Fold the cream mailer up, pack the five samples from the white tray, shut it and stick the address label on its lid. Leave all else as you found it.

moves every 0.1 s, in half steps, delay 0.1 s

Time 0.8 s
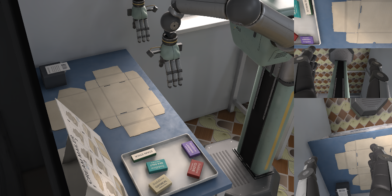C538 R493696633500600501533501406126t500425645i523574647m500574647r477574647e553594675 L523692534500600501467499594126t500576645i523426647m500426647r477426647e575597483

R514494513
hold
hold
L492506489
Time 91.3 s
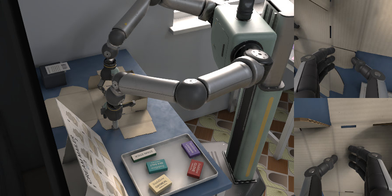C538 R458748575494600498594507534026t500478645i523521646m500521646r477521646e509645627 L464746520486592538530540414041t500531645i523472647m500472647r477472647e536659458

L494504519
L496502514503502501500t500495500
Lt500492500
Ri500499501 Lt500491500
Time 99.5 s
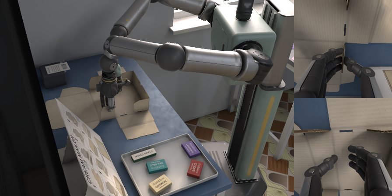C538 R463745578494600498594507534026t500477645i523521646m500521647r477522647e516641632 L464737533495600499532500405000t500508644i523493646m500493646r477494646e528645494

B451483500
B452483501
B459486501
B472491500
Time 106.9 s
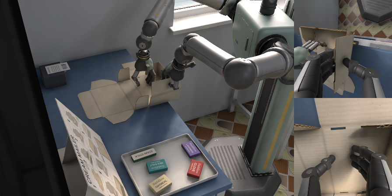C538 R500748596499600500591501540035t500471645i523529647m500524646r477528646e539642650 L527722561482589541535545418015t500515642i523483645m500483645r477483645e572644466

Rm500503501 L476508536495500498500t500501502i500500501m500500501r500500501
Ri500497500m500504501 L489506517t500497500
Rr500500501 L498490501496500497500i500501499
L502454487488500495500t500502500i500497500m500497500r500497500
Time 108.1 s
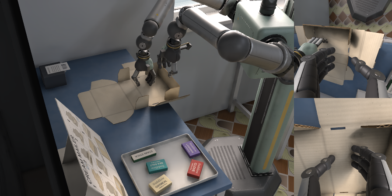C538 R500748596499600500592501540039t500471645i523529647m500527646r477528646e539642650 L526705560490597524538526411040t500530645i523472647m500473647r477472647e570628479

Rt500494502i500495501
Ri500495500 L499502498
hold
hold
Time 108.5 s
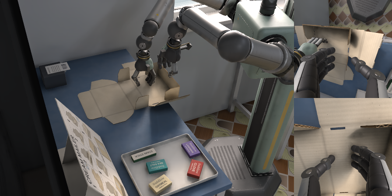C538 R500748596499600500592501540039t500471645i523528647m500528647r477528647e539642650 L526705560490597524538526411040t500530645i523472647m500473647r477472647e570628479

L500500500
hold
R502526499t500494501m500503500r500501501 L498502501
R503492496499516494500t500492501i500497499m500505500r500503501 L483514511496520502500
R504448495497534490500 L464528526493544504500
R502408499496544489500t500497500i500502500m500501500r500502500 L457536535490556503500
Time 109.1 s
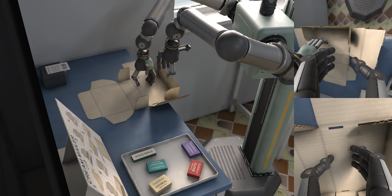C538 R500744595503600499596497529049t500465646i523525646m500531647r477529647e539641651 L521708562493597523523524406040t500530645i523472647m500473647r477472647e567629483

R505390504494546489500t500502499i500504500m500499500 L463538536489558506500e461498574
R502412529494544489500t500504499m500498500r500500499 L467542532491558505500e466500571
R494440560496546489500i500503500 L470548525491558505500e468506567
R488470582496546489500 L475556521491558505500
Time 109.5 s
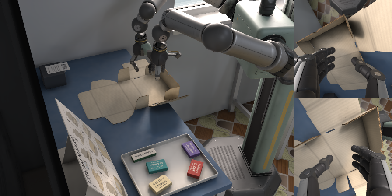C538 R500725602510599493599490495046t500467645i523529646m500531647r477530647e543634659 L514718569499599517480517404040t500530645i523472647m500473647r477472647e559629498

R486490592495546487500 L479560516489558506500
R487498594495546487500t500501500e513512557 L484560513489560506500
R486496592496544489500 L488558511491558505500
R486496592496544489500 L491558509491558505500
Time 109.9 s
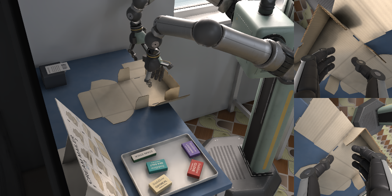C538 R496723622515598484590480462045t500468645i523530646m500530647r477530646e547636674 L509731572502600509439508421040t500530645i523472647m500473647r477472647e554632511

R487498594498546488500 L492560511491558505500
R492508593498546488500 L492560514491560505500
R499516590496544489500 L493558513491556505500e491516559
R507530587496546489500 L498550508494538506500
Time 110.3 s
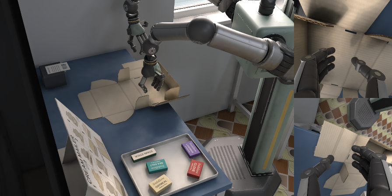C538 R494725642518595475570470435044t500468645i523530646m500530647r477530646e551641685 L507744575502600501411502454040t500530645i523472647m500472647r477472647e552636523

R514542581497546490500 L502534504497516504500
R512564555497544490500 L503526496
R505580529496542489500 L503524496
R500560512498530492500 L503526496t500499500
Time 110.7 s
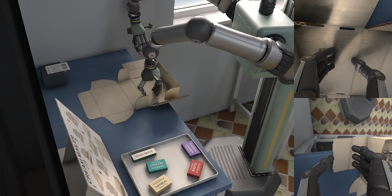C538 R496738655516593467542463417044t500468645i523530646m500530647r477530646e555652695 L507749576500600500408500461040t500530645i523472646m500472646r477472646e551638525

R496524502 L503528496
hold
R499500498 Lt500496500i500503500m500503500r500503500
Lt500492499i500505500m500505500r500505500
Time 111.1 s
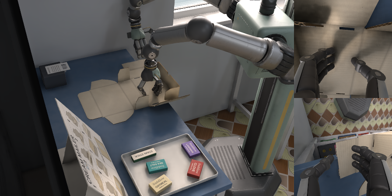C538 R495742655515593466537462415044t500468645i523530646m500530647r477530646e555654696 L507749576500600500408500461040t500530644i523472646m500472646r477471646e551638525

Lt500490498i500506499m500506499r500506499
R498498496
R497498495
L503526496t500494499i500504500m500504500r500504500
Lt500497500i500503500m500502500
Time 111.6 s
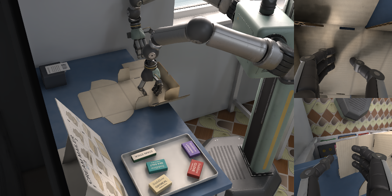C538 R495741655515593466537462415044t500468645i523530646m500530647r477530646e555654696 L507749576500600500408500461033t500525643i523473645m500474645r477473645e551638525

Lt500500501i500502501m500501501r500502501
Lt500501501i500501501
R500506500 Lt500503501i500500501m500500501r500501501
R502524499e496508497 Lr500500501
R504538495e497510499 Lm500499501
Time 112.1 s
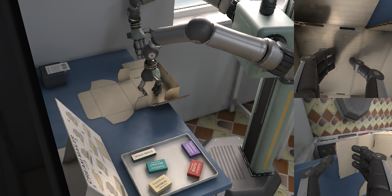C538 R495743655515593466537462415044t500468645i523530646m500530647r477530646e555654696 L507749576500600501408501461033t500524643i523473645m500474645r477473645e551638525

R511536487e497516499 Lt500503502
R511524483e500516504 Lt500504502
R506506485e500504500 Li500499501
R504494491
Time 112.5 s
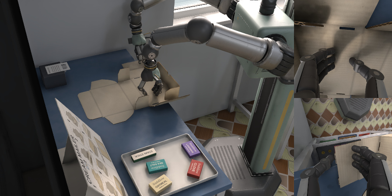C538 R497749653515593466537462415044t500468645i523530646m500530647r477530646e554657696 L507749576500600501408500461033t500524643i523473645m500474645r477473645e551638525

R503484494
R502478492
R502474492
R503470489t500502499
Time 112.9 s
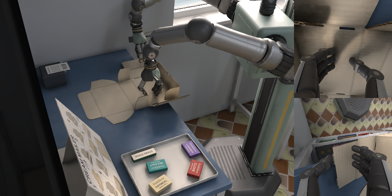C538 R497745652515593466537463415046t500466645i523530646m500530647r477530646e555655697 L507749576500600500408500461033t500524643i523473646m500474645r477473645e551638525

R506468485t500503499
R507468480t500504499
R508468477
R509470475
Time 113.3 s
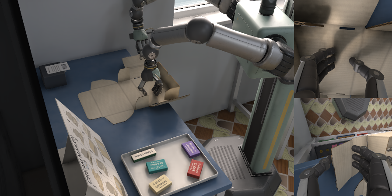C538 R499738648515593466537463415045t500468645i523530646m500530647r477530646e556652698 L507749576500600501408500461033t500524643i523473646m500474645r477473645e551638525

R511474474t500503500
R511476469t500500501i500498500m500497500r500497500
R506470465503498501500t500504500r500498500
R503464460t500512497i500494499m500494499r500494499
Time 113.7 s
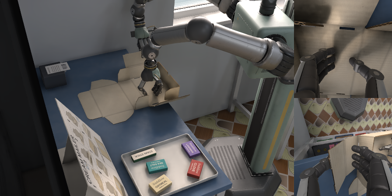C538 R501732642514593466538463415043t500468645i523529646m500528647r477528646e557650697 L507749576500600500408500461033t500524643i523473646m500474645r477473645e551638525

R502462453499500498500t500523493i500490498m500490498r500490498
R504466445495500496500t500529488i500486496m500486496r500486496e491474480
R508468434490500494500t500521491i500490497m500490497r500490497e491474480
R511472428488500495500t500513496i500491498m500490498r500490498e491490484
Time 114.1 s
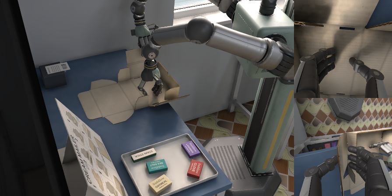C538 R502724631517591463537460416007t500491637i523516643m500516644r477516643e555645693 L507749576500600501408500461033t500524643i523473645m500474645r477473645e551638525

R511482428489500497500t500485508i500505503m500505503r500505503e486504483
R511492432t500484509i500506504m500505504r500505504e486504483
R512502443502500499500i500503503m500503503r500503503
R513508457505500502500t500499502i500501501m500500501r500500501
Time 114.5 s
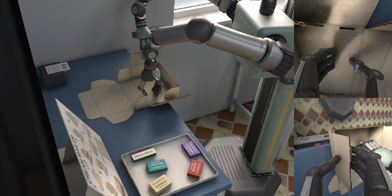C538 R505722617518590460536456418020t500481644i523520646m500519647r477519646e552645689 L507749576500600501408500461033t500524643i523473645m500474645r477473645e551638525

R507506476t500504499i500499499m500498499r500498499
R498488496504500503500m500500499r500500499
R491454509512500505500t500500499i500503500m500503500r500503500
R487426518518500508500t500493501i500507501m500508501r500508501e512430473
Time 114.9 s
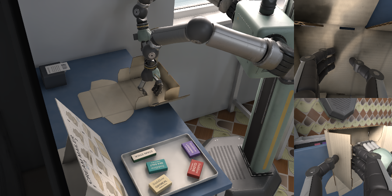C538 R505719615516592465537462416019t500481644i523519645m500518646r477518646e552642687 L507749576500600500408500461033t500524643i523473646m500474645r477473645e551638525

R486414521521500509500t500489501i500509501m500510501r500510501e519410464
R488426520518500508500t500489501e521420463
R492460511t500492500e512454475
R497490504t500497500
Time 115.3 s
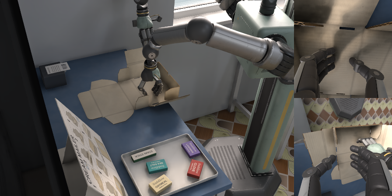C538 R503704619510596476539474412038t500471645i523527646m500527647r477527647e556627681 L507749576500600501408500461033t500524643i523473645m500474645r477473646e551638525

hold
hold
R468512483507500505500t500498500i500503500m500503500r500503500 L497496490500474500500r500499501
R437524468514500508500 L492468486499448503500t500506502i500498501m500498501
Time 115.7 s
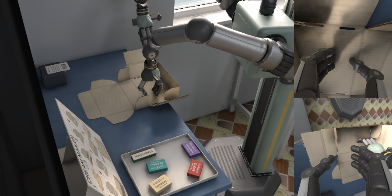C538 R500705619509597478540476411041t500470645i523528646m500528647r477528647e554626678 L507748575500600500411501454035t500526644i523473646m500473646r477472646e550639524

R427530458516500509500 L487442484500440504500t500505501i500497501m500497501r500498501
R433528461516502512500 L491428484499440503500t500505500i500497500m500497500r500497500
R436534466514502513500 L495426487501438502500t500503500r500498500
R442544473514500513500 L492432486501440502500
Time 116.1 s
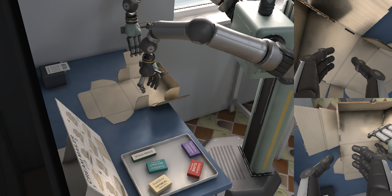C538 R484713610502599489540489409044t500468645i523530646m500530647r477530647e546629659 L504735572498600501441499420043t500531645i523470647m500470647r477470647e552634519

R455562479516500512500 L491438475499442503500e512478484
R470572487513500511500 L490442465499440503500e514478479
R491548496508500507500 L495452453501440502500e511486466
R500514500 L499462444501442502500
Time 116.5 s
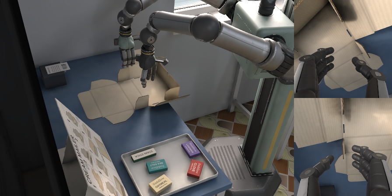C538 R476725608496600498540499409045t500468645i523530646m500530647r477530647e541635650 L502723564496600500482499402044t500532645i523469646m500470646r477470647e555629513

L501474438501442502500
L500490436501442502500e508498461
L494520451501440502500e502506478
L493544470499444503500e489524492
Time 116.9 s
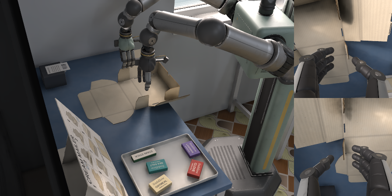C538 R476725608496600498540500409045t500468645i523530646m500530647r477530647e541635650 L501721552495600499526500404044t500532645i523469646m500470646r477470647e558629504

L496536489498468501500
R503500501 L500512496500488500500
L503498501
hold
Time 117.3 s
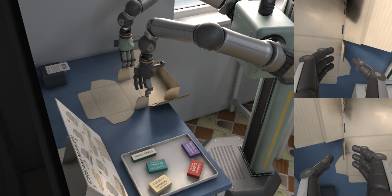C538 R476726608496600498540500409045t500468645i523530646m500530647r477530647e541635650 L500726550495600498541500409044t500532645i523469646m500470646r477470647e556632503

hold
hold
R503500501
R505498502 L504500500
hold
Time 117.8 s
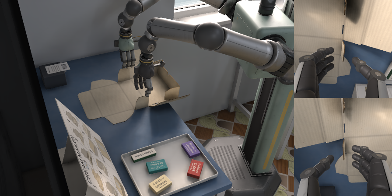C538 R477726608496600498540500409045t500468645i523530646m500530647r477530647e541635650 L500726550495600498541500409044t500532645i523469646m500470646r477470647e556632503

hold
hold
R502520499t500502500i500498500m500498500r500498500 L500520500t500498500i500501500m500501500r500502500
R501542497t500505500i500495500m500494500r500494500 L497540499t500495500i500505500m500505500r500505500
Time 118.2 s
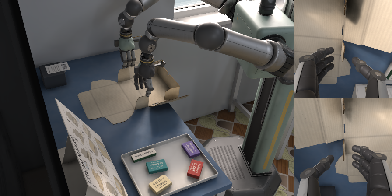C538 R477727608496600498540500409044t500468645i523530646m500530647r477530647e541636650 L500727550495600498541500409044t500531645i523470646m500470646r477470647e556633503

R501552497t500509500i500492500m500491500r500491500 L496550500t500491500i500508500m500508500r500509500
R501544497t500511500i500489500m500489500r500489500 L496544500t500489500i500511500m500511500r500511500
R504526498t500506500i500496500m500499500r500496500 L500526500t500492500i500508500m500507500r500507500
Rt500508498i500496499m500495499r500495499 L504506500t500492498i500504499m500504499r500504499
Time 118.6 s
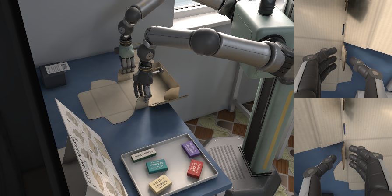C538 R476736607496600498540500408026t500477645i523521647m500521647r477521647e539641650 L499737550496600498541500409025t500522645i523479646m500479646r477480647e553638503

R504498500t500501500i500499500m500498500r500498500 Lt500499500i500501500m500501500r500501500
Rt500504500i500496500m500494500r500495500 Lt500497500i500503500m500503500r500504500
Rt500503501m500495500 Lt500497501i500503501m500503501
Rt500504500i500496500m500494500r500495500 Li500504500m500504500r500505500
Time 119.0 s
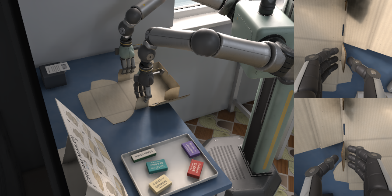C538 R476736607496600498540500408019t500481645i523518646m500517647r477517647e539641650 L499736550495600498541500409019t500519645i523482646m500482646r477483646e553638503

Rt500505500i500496500m500494500r500495500 Lt500496500i500505500m500505500r500505500
Rt500505500i500496500m500495500r500495500 Lt500495500i500505500m500505500r500505500
Rt500505500i500496500m500494500r500495500 Lt500495500i500505500m500505500r500505500
Rt500505500i500495500m500494500r500495500 Lt500495500i500505500m500505500r500505500
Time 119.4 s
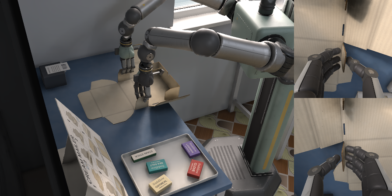C538 R476736607496600498540500408009t500485645i523515646m500512647r477512647e539641650 L499737550495600498541500409011t500515645i523486647m500486647r477488647e553638503

Rt500505500m500494500r500495500 Lt500495500i500505500m500505500r500505500
Rt500505500i500495500m500495500r500495500 Lt500495500i500505500m500505500r500505500
Rt500502500i500495500m500499500r500495500 Lt500495500i500505500m500505500r500505500
Rt500499500i500495500m500499499 Lt500497499i500501499m500501499r500502499
